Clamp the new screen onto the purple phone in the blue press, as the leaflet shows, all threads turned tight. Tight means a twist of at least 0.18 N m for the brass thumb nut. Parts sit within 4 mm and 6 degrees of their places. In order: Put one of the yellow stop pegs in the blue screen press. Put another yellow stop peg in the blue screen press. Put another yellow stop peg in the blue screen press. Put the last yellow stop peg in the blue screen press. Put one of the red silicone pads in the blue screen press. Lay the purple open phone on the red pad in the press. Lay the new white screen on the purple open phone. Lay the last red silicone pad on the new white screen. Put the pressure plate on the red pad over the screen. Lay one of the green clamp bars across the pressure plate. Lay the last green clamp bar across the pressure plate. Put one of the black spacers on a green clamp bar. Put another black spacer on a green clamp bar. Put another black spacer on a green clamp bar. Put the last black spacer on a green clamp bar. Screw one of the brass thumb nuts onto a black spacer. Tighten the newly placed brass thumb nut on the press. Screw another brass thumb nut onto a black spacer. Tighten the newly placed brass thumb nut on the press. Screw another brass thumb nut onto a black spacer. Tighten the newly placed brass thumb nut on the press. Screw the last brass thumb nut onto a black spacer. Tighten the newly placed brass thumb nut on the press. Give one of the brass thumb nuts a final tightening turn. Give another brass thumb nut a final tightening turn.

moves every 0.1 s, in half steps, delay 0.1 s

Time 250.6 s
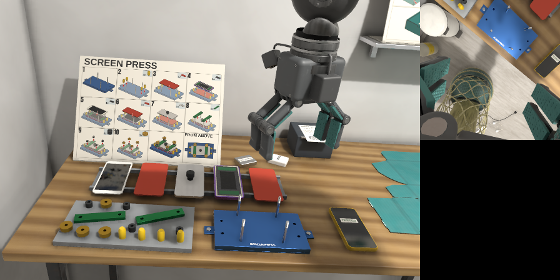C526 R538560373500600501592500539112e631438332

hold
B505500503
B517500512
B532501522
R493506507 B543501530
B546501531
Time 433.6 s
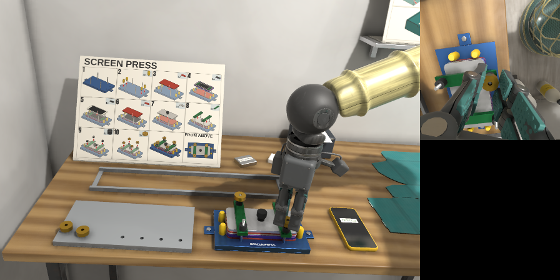C526 R548608391499600501451500413022e660507402

R500500500500604500500e502492498
R500500500500606500500
R500500500500606500500e500496500
R500500500500604500500
R500500500500606500500
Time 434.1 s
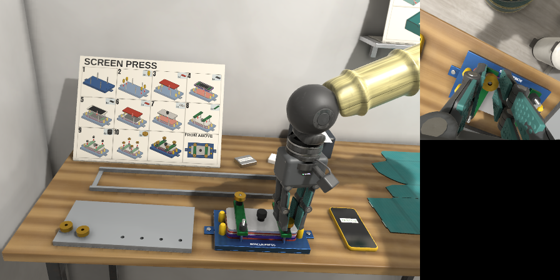C526 R548608391499600501400499492022e659505402

R500498500500606500500e498492498
R500498500500606500500
R500498500500606500500
R500498500500606500500e496488497
R500498500500606500500
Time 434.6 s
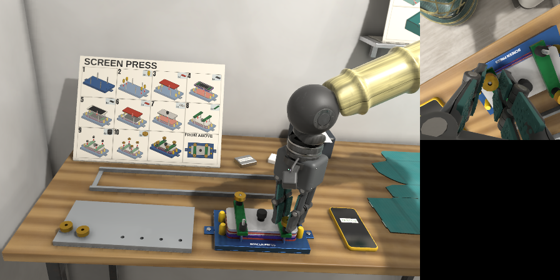C526 R548608391499600501438499578022e658502401

R500498500500604500500e494488497
R500498500500606500500
R500498500500606500500e494488497
R500498500498606500500
R500498500498606500500e494488497
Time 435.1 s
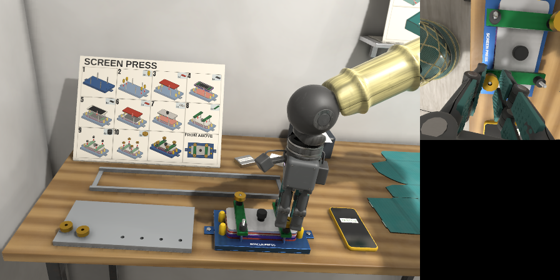C526 R548608391499600501530499595022e656499400

R500498500500606500500
R500498500500606500500e490488496
R500498500500604500500
R500498500500604500500e493482495
R500498500500606500500e493484495
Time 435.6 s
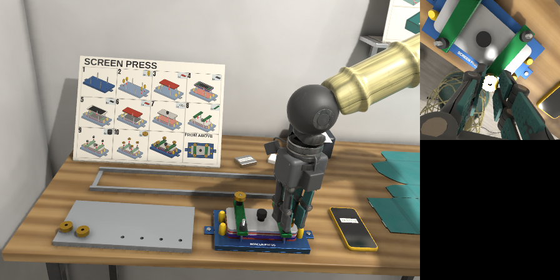C526 R548608391499600501596501528022e655495399

R500498500498606500500e493484495
R500498500498606500500e491484494
R500498500500604498500e489482496
R500498500500604498500
R500498500500580500500
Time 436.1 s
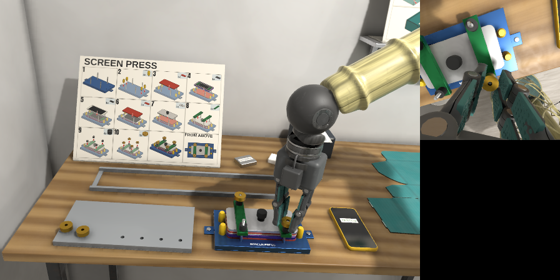C526 R548608391499600501577501436021e652491398

R500498500500548500500e486472489
R500498500500526500500e482472489
R500498500500520498500e481472491
R500498500500520498500
R500498500500520500500
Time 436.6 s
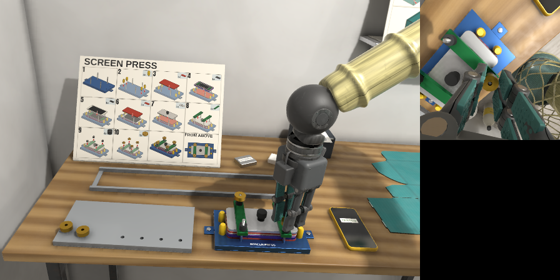C526 R548608391499600501547501412021e648484396

R500498500500520500500
R500498500500520500500
R500498500500520500500
R499500496498518500500e470462485
R498500498500518500500e428410459
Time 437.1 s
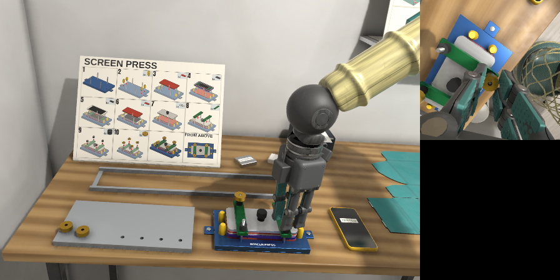C526 R548608391499600500530501405021e646481395

R500498500500514498500e428412457
hold
hold
R502496500500498500512
R500498500502490500500
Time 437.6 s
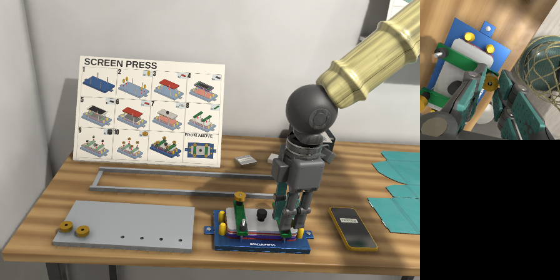C526 R548608391499600500523500403022e635468389

R498498500502452500500
R500500500500412500500e530532517
R502500500500394500500e539542521
R502500500500390500500e533540520
R498500498500392500500e526536516
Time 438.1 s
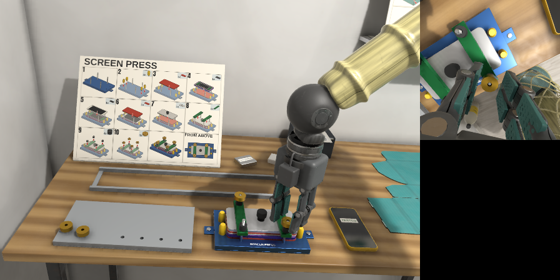C526 R548608391499600501577501436034e640473391

R496500497500394500500e524532514
R498500500500394500500e522530514
R500500500500396500500e520528512
R500500500500396500500
R498500498502396500500e519526509
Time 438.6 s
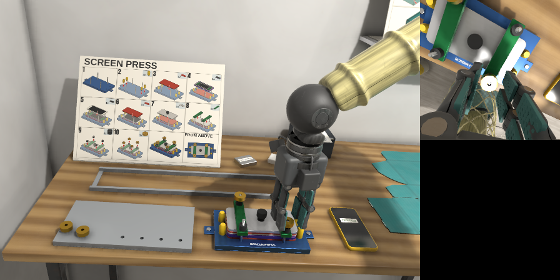C526 R548608391500600501596500529034e646481395

R498498500502396500500
R500500500500396500500e517524509
R500500500500396500500
R500500498500394500500e515524507
R498500498500394500500
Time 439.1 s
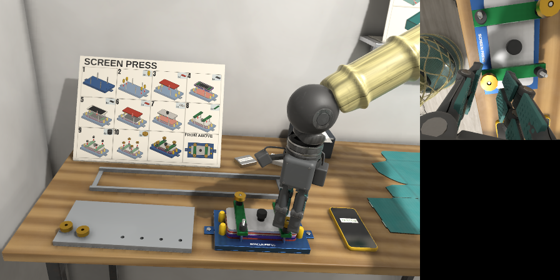C526 R548608391499600501531499595034e651488397

R500500500500396500500e513522506
R500498500502396500500
R500500500502396500500e511520506
R498500498500396500500
R498500500500396500500e509520506
